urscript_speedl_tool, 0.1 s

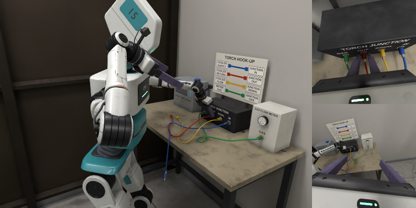R 63 185 873, 73 50 47, 37 29 -88, 128. L 388 579 1470, 47 84 28, 51 0 -86, 28. Base. Camera 1470, 0 33 95, 100 -1 0

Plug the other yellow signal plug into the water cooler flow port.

speedl(in_tool([0.000, 0.000, 0.000, 0.00, 0.00, 0.00]), a=5) # right
rq_move(0) # right
speedl(in_tool([-0.003, -0.007, -0.089, 0.08, 0.00, -0.14]), a=5) # left
rq_move(199) # left
set_base([0.000, 0.000, 0.00])
